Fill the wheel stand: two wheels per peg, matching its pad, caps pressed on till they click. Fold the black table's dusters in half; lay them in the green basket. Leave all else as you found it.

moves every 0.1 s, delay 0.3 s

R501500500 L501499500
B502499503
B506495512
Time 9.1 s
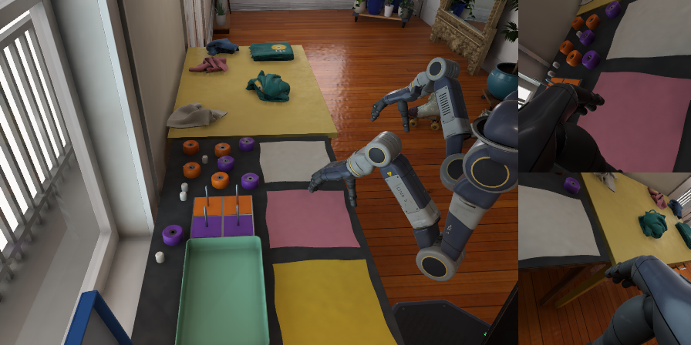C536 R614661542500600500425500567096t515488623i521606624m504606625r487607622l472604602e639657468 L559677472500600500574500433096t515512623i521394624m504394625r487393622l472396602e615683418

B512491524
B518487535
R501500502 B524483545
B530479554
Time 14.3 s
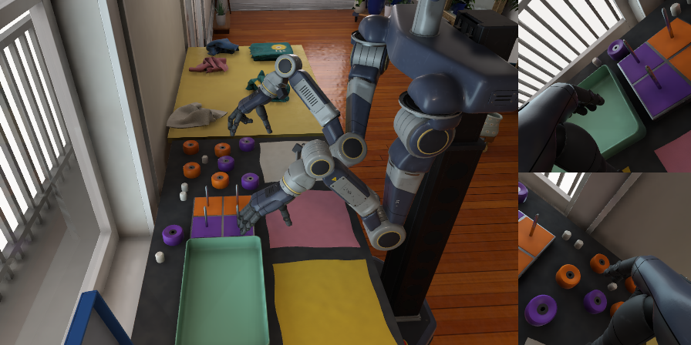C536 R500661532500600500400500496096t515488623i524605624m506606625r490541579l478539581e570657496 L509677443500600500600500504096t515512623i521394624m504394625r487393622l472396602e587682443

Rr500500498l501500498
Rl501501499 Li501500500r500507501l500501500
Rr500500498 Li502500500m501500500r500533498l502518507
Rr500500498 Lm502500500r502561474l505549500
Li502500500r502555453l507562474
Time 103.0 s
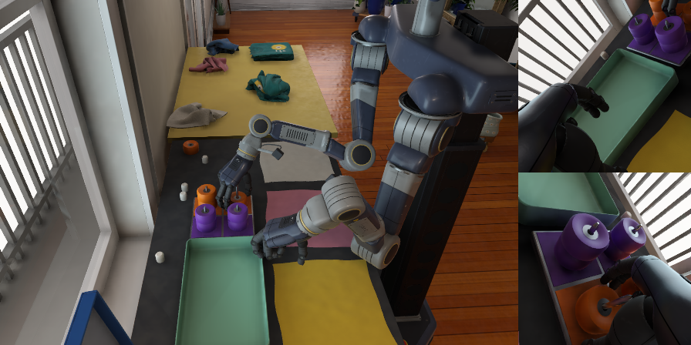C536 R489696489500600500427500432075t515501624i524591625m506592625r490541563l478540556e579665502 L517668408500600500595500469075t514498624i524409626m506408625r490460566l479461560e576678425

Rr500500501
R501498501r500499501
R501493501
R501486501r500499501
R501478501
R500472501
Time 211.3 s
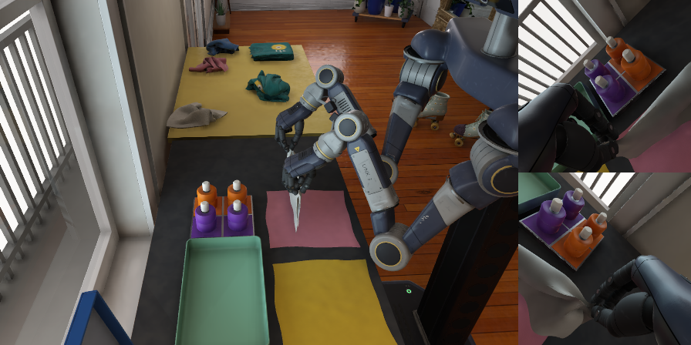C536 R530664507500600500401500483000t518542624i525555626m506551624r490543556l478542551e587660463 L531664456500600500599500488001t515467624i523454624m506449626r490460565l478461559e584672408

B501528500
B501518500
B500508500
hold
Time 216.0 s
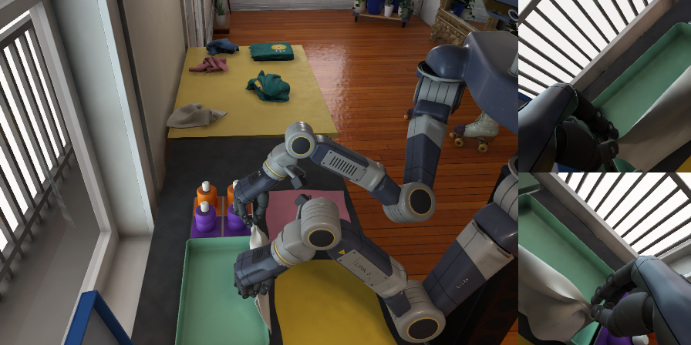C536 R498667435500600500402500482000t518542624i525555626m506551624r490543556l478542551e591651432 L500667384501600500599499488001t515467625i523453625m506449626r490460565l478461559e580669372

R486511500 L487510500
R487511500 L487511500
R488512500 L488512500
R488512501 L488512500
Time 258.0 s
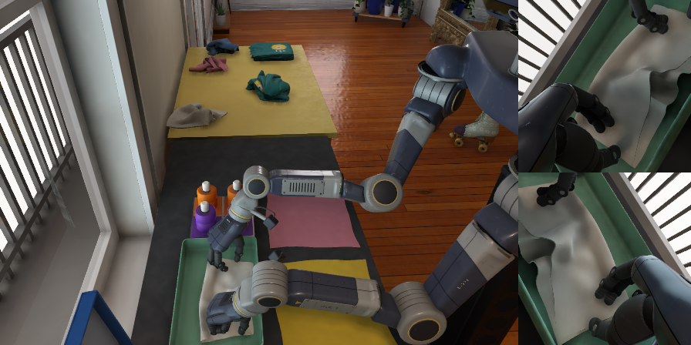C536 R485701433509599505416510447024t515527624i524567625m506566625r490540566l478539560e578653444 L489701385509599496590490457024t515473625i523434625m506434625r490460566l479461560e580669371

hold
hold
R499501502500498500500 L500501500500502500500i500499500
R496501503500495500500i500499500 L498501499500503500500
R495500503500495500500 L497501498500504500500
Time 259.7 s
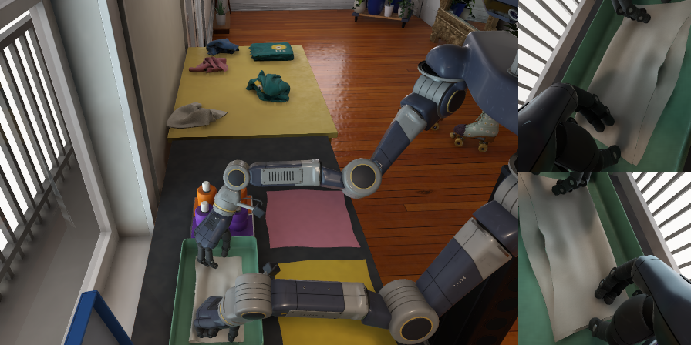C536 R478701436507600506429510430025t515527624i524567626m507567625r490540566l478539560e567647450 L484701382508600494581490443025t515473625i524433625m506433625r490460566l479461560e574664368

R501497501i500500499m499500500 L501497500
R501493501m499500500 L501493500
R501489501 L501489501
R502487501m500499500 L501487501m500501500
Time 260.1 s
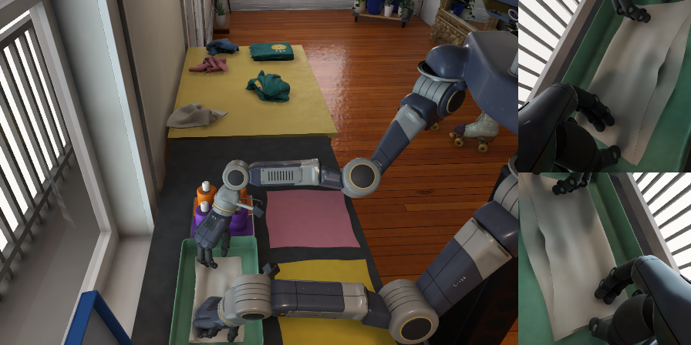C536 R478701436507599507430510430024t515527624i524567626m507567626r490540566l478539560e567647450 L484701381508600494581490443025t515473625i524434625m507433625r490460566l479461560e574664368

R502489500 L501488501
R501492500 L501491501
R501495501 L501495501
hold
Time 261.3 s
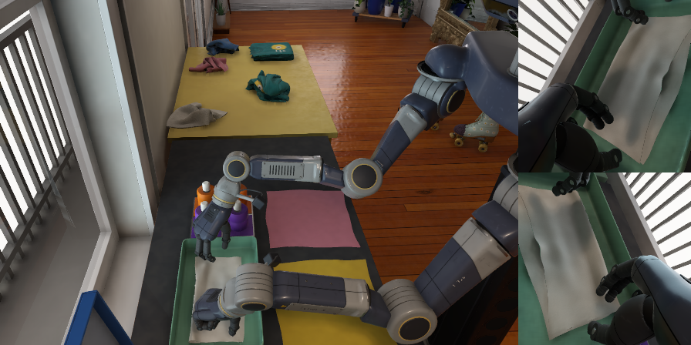C536 R478693436506600505427508432047t515516625i524578626m506578626r490540566l478539560e569646448 L485693382507600496583492444046t515483625i524423626m507422626r490460566l479461560e574664368

R522483505497511503500e524511487 L525483506502491503500
R529489506499511502500 L530490508501490502500
R533494507500510500500 L533494510500489500500
R538497508500511499500 L537497511500489499500
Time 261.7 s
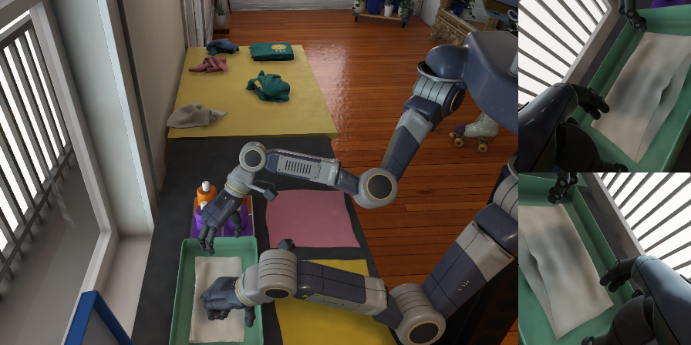C536 R485684437500600500417500444070t515504625i524589625m506589626r490540566l478539560e578650441 L492684384500600500589500455070t515496625i524411625m506411625r490460566l479461560e581669369

R541498509500512500500 L539497511500488500500
R543498510500513500500e539516498 L540497514500488500500
R543498510500513499500e538514499 L539498517500489499500
R541499513501511499500e535515505 L535500522500491499500
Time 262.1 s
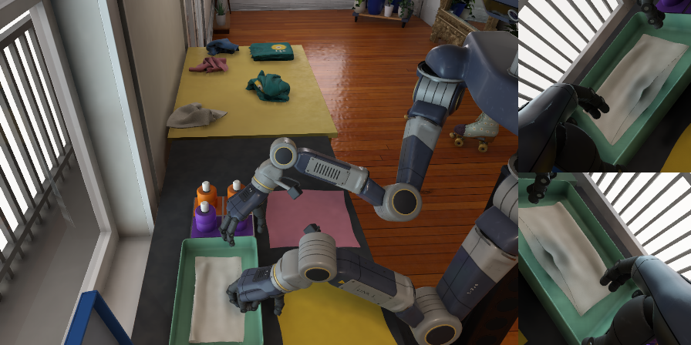C536 R501682440499600500409499459070t515504625i524589625m506589626r490540566l478539560e594659438 L508682387499600500596501471071t515496625i524411625m507410626r490460566l479461560e594677373

R538500519501510499500e531515510 L530501528500493499500
R534501526500508499500e525514513 L524502533500495499500
R529503532500506499500 L519504537500497500500
R522505537500504499500 L514505539
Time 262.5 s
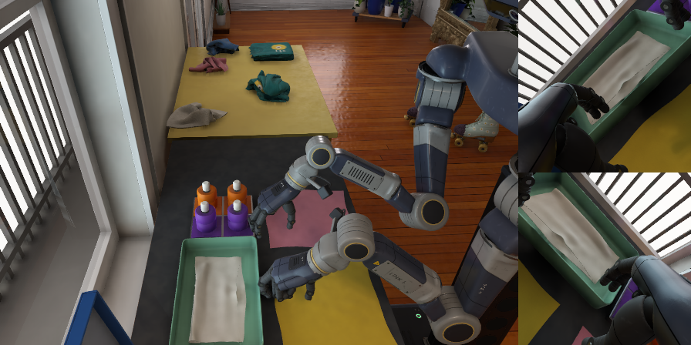C536 R519681445499600500403499476070t515504625i524589625m506589626r490540566l478539560e610666440 L523682396500600500599501485071t515496625i524411625m507410626r490460566l479461560e606681378

R516506540 L511505540
R513506541 L510505540
R511506542e497508514 L510505540
R511505542e496507513 L511504540
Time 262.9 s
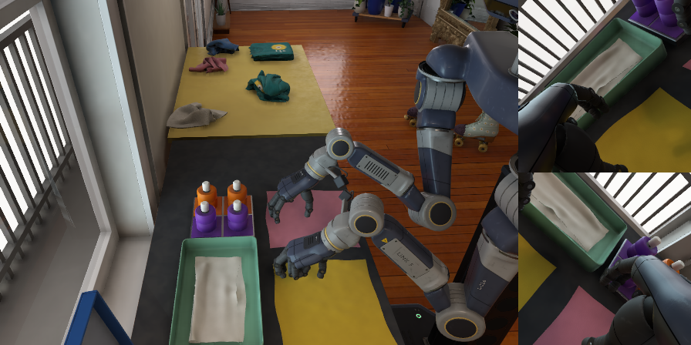C536 R529683461499600500402499482070t515504625i524589625m506589626r490540566l478539560e617672449 L530684413499600500599501488071t515496625i524411625m507410626r490460566l479461560e609682380

R512505541500500500500e496507515 L511504540
R512506541e496507516 L511505540
R512506541e494506516 L511505540
R512505540e492506516 L510505538500500501500
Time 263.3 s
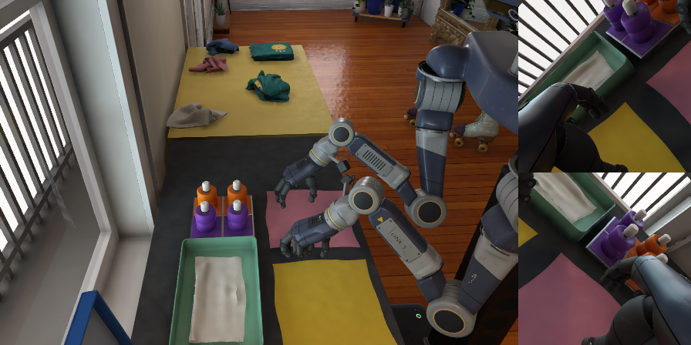C536 R534686479499600500402499482070t515504625i524589625m506589626r490540566l478539560e616676456 L535686430500600500599500488071t515496625i524411625m507410626r490460566l479461560e606681382

R511505538e492505515 L509504535
R510504532e492504513 L508503529
R508504526 L507503523
R506505519 L506505517
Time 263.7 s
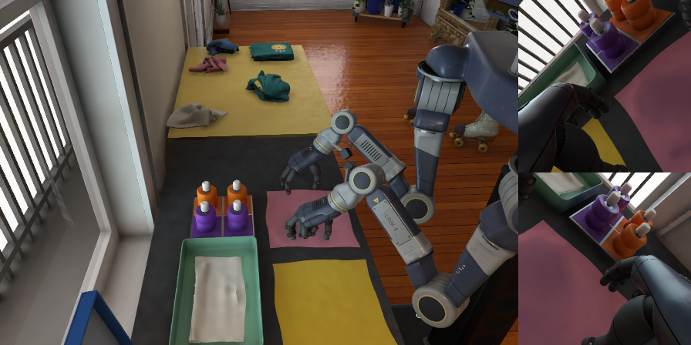C536 R539688496499600500402499482070t515504625i524589625m506589626r490540566l478539560e613678463 L540688447499600500599501488071t515496625i524411625m507410626r490460566l479461560e600679387

R505507514 L504507512
R503511508 L503511507
R502513504 L502513503
R501513501 L501513501
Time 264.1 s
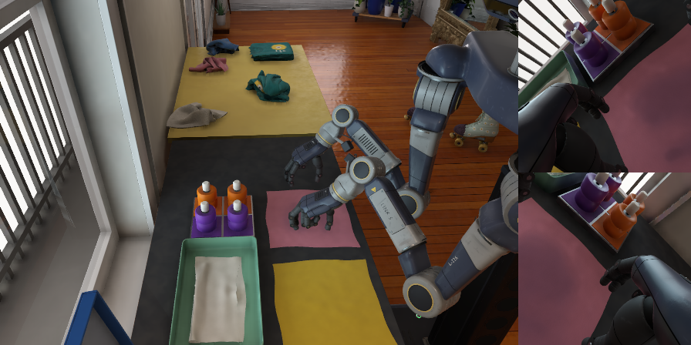C536 R542691506499600499402499482070t515504625i524589625m506589626r490540566l478539560e611680467 L542691456499600500599501488071t515496625i524411625m507410626r490460566l479461560e598678390

R501512499500500501500 L501511500
R501507499 L501507499
hold
hold
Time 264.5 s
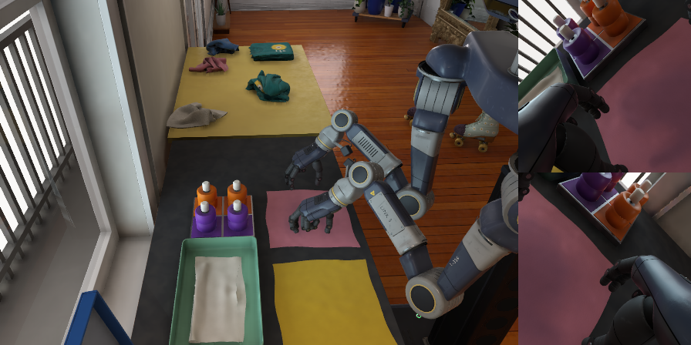C536 R542697507499600499402499482070t515504625i524589625m506589626r490540566l478539560e614679465 L542697457499600500599501488071t515496625i524411625m507410626r490460566l479461560e600679389

hold
hold
R501499498 L501499499
L501499498
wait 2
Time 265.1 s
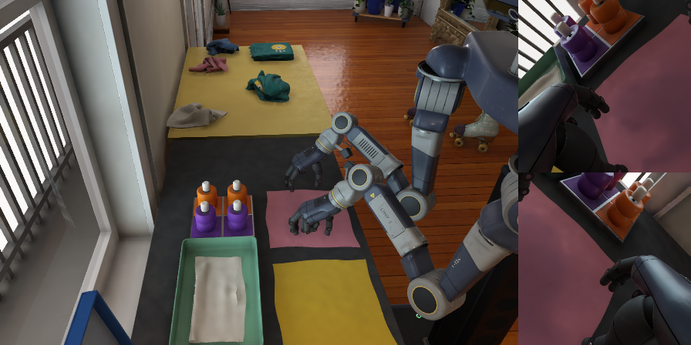C536 R542697507499600500402499482070t515504625i524589625m506589626r490540566l478539560e614679464 L542697457499600500599501488071t515496625i524411625m507410626r490460566l479461560e600679389

hold
R501503499 L501504500
R501507499 L501508500
R501509499 L501509499
R501509500 L501508499
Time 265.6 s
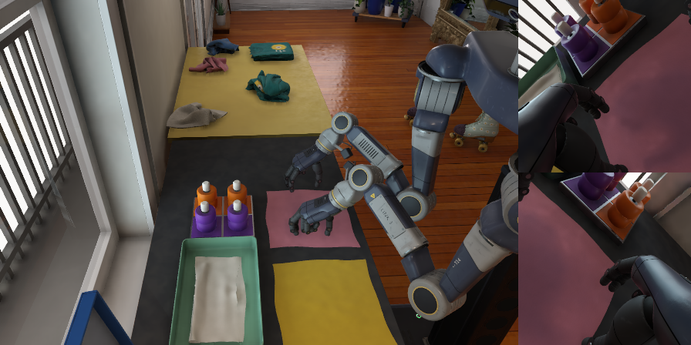C536 R542697507499600500402499482070t515504625i524589625m506589626r490540566l478539560e614679464 L542697456499600500599501488071t515496625i524411625m507410626r490460566l479461560e601679388

R501507500 L501507499
R501504500 L500505500
R501503499 L500504500
R501503499 L501503499
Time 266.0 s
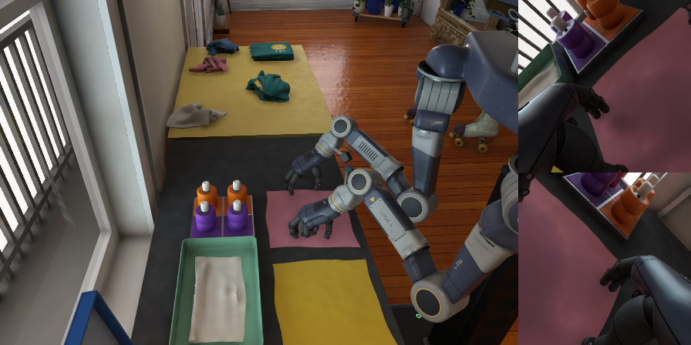C536 R542701507499600499402499482070t515504625i524589625m506589626r490540566l478539560e614678461 L542701456499600500599501488071t515496625i524411625m507410626r490460566l479461560e603680388

hold
R501501500 Lt500498500i500501500m500502500r500500499l500500499
L501501500t500493500i500504500m500504499r500500497l500500498
Lt500491500i500505500m500505499l500500497
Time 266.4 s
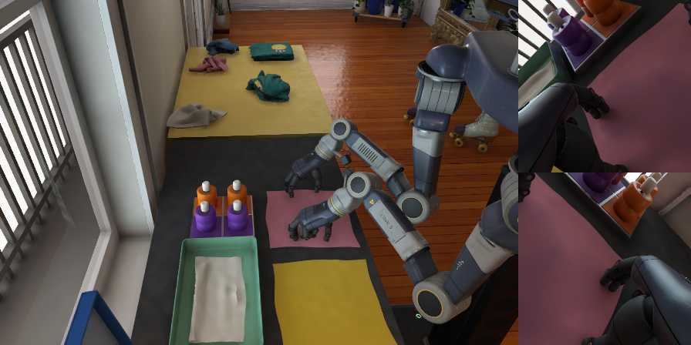C536 R542703507499600499402499482070t515504624i524589625m506589626r490540566l478539560e614678460 L542703456499600500599501488070t515496625i524411625m507410625r490460566l479461560e603680387

Rt501504500i500495500m500496500 Lt500489500i500505500m500505500r500500497
R499501500t501512500i500487500m500488500 L499501500t501483499i499507500m500508500r500500497l501500497
R498501499 L497501500t501481498i499508499m499508499r500500497
R497501499t500512500i500495500m500495500 L496501499t501482498i499508499m499508499r500500497l501499498
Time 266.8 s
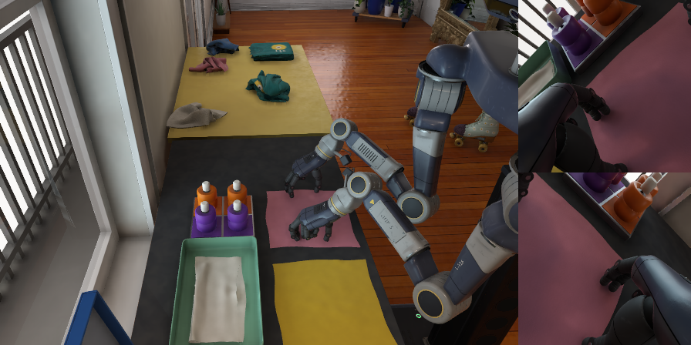C536 R542703507499600500402499482069t515504624i524588625m506589626r490540566l478539560e614678460 L543703456499600500599501488063t515493625i524415625m507415625r490460563l479461557e603680387

R497501499t500499500m500498499 L496501499t501483498i500509499m500509499r500500497l500500498
R497501500t500506500i500497500m500497499r500500499l501500499 L496500500t500487498i500509499m500508499l500500498
R497501499t501513499i499493500m500494499r500500497l501500497 L497500500t499506501i501498501m500498501r499499505l500500502
R497501499t501520498i499491499m500492499 L497500500t499513502r499498505l500501503
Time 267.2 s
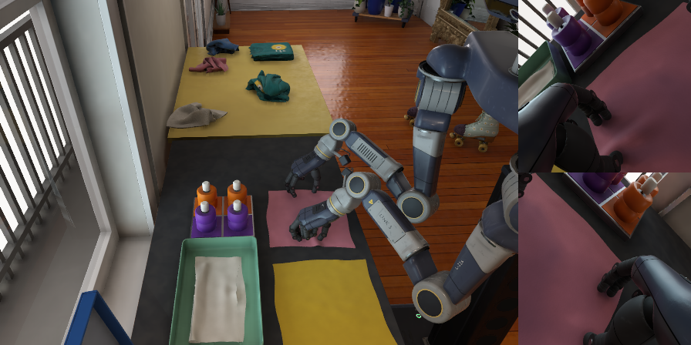C536 R542703506499600500402499482054t515509625i524578625m506580625r490540566l478539560e614678461 L541703456499600500599501488036t516477623i523425625m506425624r490460560l479460554e602680388

R496501499t501520498i499493499m500493499r500500497l501500497 L498500500t499515502r500500506
Rt501518498i500493499m500493499r500500497l501500497 Lt499512501r500500502l500500502
Rt501510499 L501501500l500500502
R501499500500500500500t500506499m500496500r500500497l500500498 L501500500t499508500r500500501
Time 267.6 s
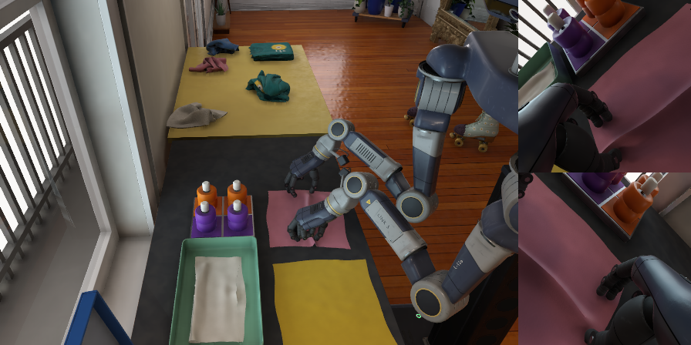C536 R540703506499600500402499482036t515519624i523569624m506572624r490540563l479539557e614678462 L540703456499600500599501488041t515480624i524424625m506424625r490459564l479461557e601680388

Rt500505499i500497500m500497500r500500497l500500498 Ll500500502
Rt500504499i500497500m500497500l500500498
Rt500503500i500497500m500497500r500501497l500501498 Lt500503500
R501499499t500503500i500497500m500497500 Lt500501500
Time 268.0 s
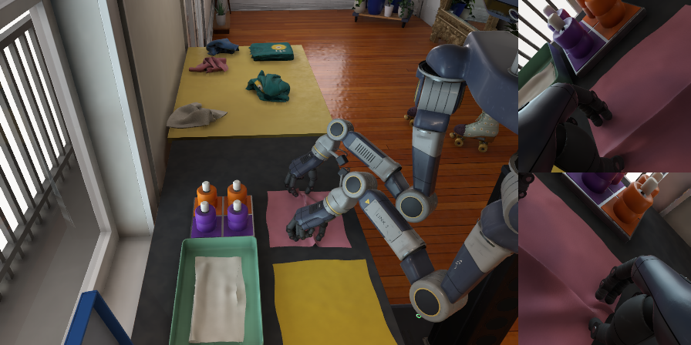C536 R540703506500600500402500482022t516528623i523564624m506566624r490540560l479539554e614679463 L539703457499600500599501488048t514486624i524424626m506424625r490459566l478461559e601680388

Rt500501500
Rt500502500i500497500m500498500r499501499l500501499 Lt501499501
Rt500500501i500499501m500499501r499502500
Ri500499500r500501501l500500501 Lt501498500
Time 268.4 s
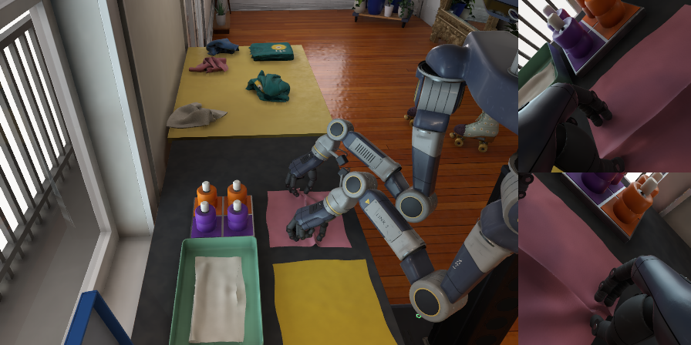C536 R540703506499600500402499482014t516531623i523560624m506562624r490541557l478541551e614679462 L539703457499600500599501488048t514486625i524424626m506424625r490459566l478461560e601680388

R500501500t500506499i500495499m500496499 L499501499t501498500
R498501499500500501500t501513497i499492498m500492498l500500501 L498501500t501497500
R498501499t501513496i499492498r500501499l500501499 L497501500t501496500
R498501499t501510497i499494499m500494499 L496501500t501495500
R497500499i499494499m500495499r499501498 L496501500t502493499
R497500499t501508498 L496501500t502492499
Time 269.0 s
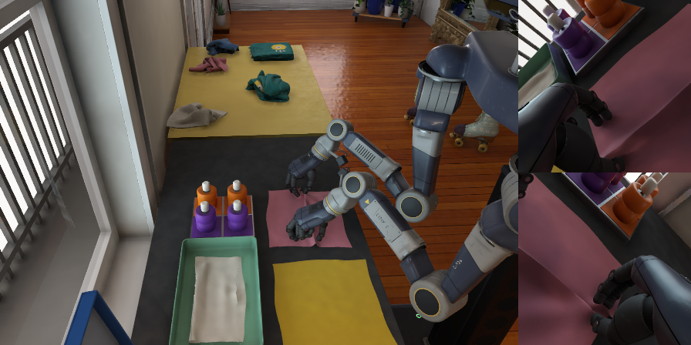C536 R539703506499600500402499482003t516538622i523555624m506557623r490542558l478541552e614678462 L539703457499600500599501488049t514487625i524424626m506424625r490459566l478461560e601679388

R497501499t501509497i499494498m499496498 L495501500t502491499
R497501499t501510497i499494498m499495498 L495501499
Ri499493498 L496501499t501493499
L496501500
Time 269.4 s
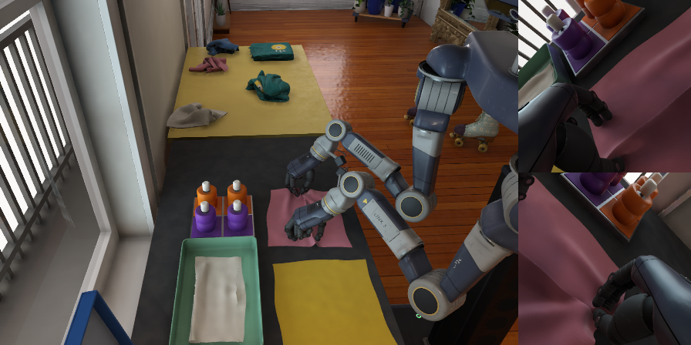C536 R538703506499600500402499482000t515539622i523553624m506554623r490543556l478542551e614679463 L538703457499600500599501488047t515485624i524424625m506424625r490459566l478461560e600679389

Rt501511497 L496501500t501494500
Ri499493497m500495498 L496500500
L496500500t500496500m501500501
Rt501512496i499492497 L496501500
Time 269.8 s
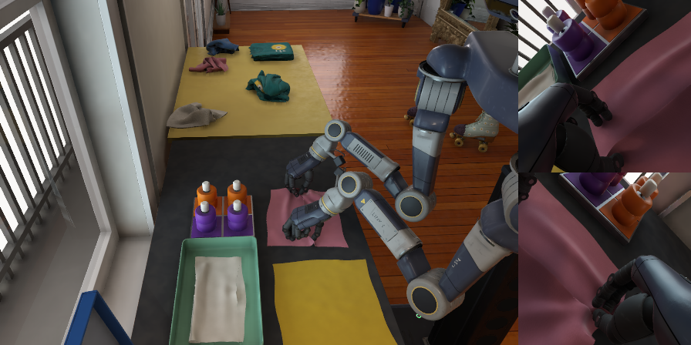C536 R538703506499600500402499482000t515539622i523553625m506553623r489543556l478542551e614679464 L536703457499600500599501488042t516481624i524424625m506424625r490459566l478461560e599679389

L496501500
Rm500495498 Lt500496500
L497501499
L498501499t500497500m499498500
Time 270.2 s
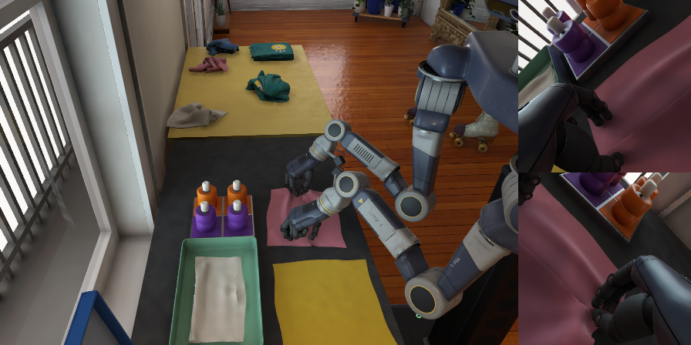C536 R538703506499600500402499482000t516539623i524552625m506552624r489543556l478542551e614679464 L535703457499600500599501488043t516482624i524424625m507425625r490459566l478461560e598678389

Rt501513496m499495498
hold
Ri497492497m499494497 Lt499498499i500498500m500497500
R499499500t501513495m500494497 L500498499m500498500
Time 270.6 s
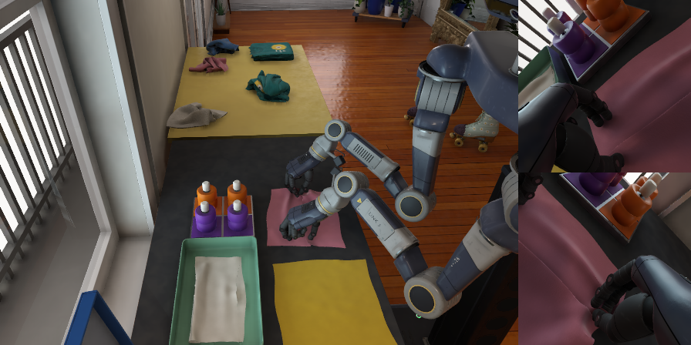C536 R538703506499600500402499482000t516539623i524552625m506552624r489543556l478542551e614679464 L534703457499600500599501488044t516483625i524424626m506424625r490459566l478461560e598678389

R500496500 L501496499t499499499
R500494499i498492497 L502494500t499501500
R501493499500500500500 L503493500t500503501
R502493500 L505493499
R502493500t501514495 L506495499
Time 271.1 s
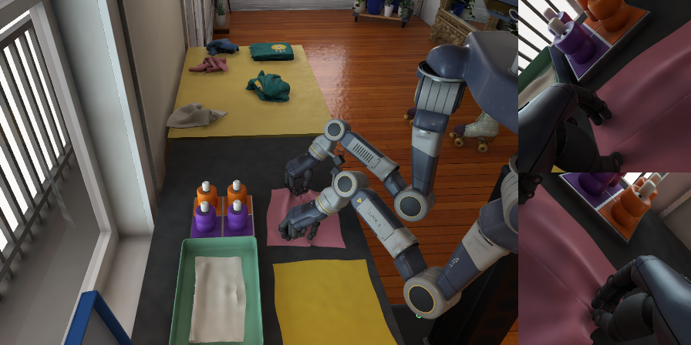C536 R537702506499600500402499482000t516539623i523551625m506551624r489543556l478542551e613679464 L534702457499600500599501488045t515481624i524422625m506422625r490459566l478461560e598678389

R501493499 L507498500t500501500
R501493499i498492497 L507499499
R501494499 L507499499
R501494500501500499500 L506499499
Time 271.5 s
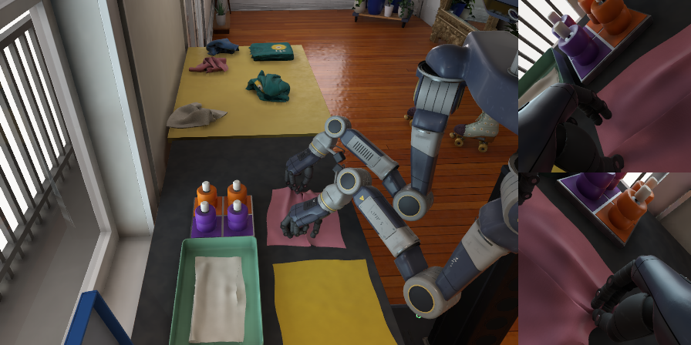C536 R538699506499600500402499482000t516539623i524551625m506551624r489543556l478542551e613679466 L536700457499600500599501488048t515484625i524422625m506422625r490459566l478461560e598679389

Rm499494498 L504499499
hold
Rm500494497 L501500500
hold
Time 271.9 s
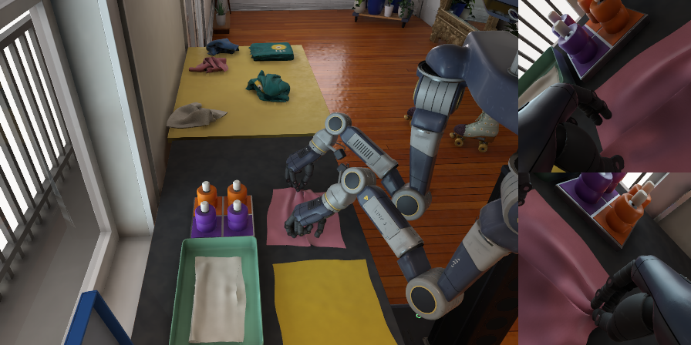C536 R538696506500600501402500482000t516539623i524550625m506551624r489543556l478542551e611679466 L539699457499600500599501488048t515485625i524422625m506422625r490459566l478461560e600679389

R501499499
hold
hold
L501502499
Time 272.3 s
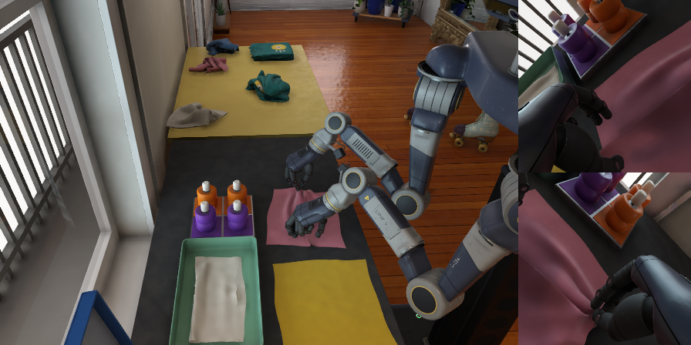C536 R538696506500600501402500482000t516539623i524550625m507551624r489543556l478542551e611679466 L539699457499600500599501488048t515485625i524422625m506422625r490459566l478461560e600679389

L500504499
L500505499
L500505500500500499500
L500505500
L500504500
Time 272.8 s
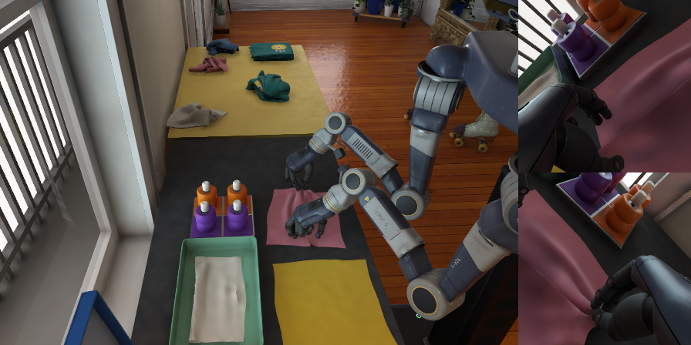C536 R538696506500600501402500482000t516539623i524550625m507551624r489543556l478542551e611679466 L539701457499600500599501488048t515485625i524422625m506422625r490459566l478461560e600679389

hold
hold
L501501499t500495500i500504500m501504500
Li500505500m500505500
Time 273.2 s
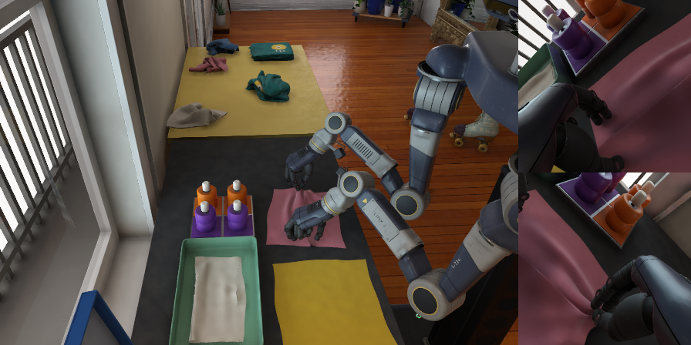C536 R538696506500600501402500482000t516539623i524550625m507551624r489543556l478542551e611679466 L538703457500600500599500488048t515485625i524422625m506422625r490459566l478461560e600679389

Li500505500
Lt500494500i500505500m500505500
Li500505500m500505500
Lt500494500i500506500m500505500
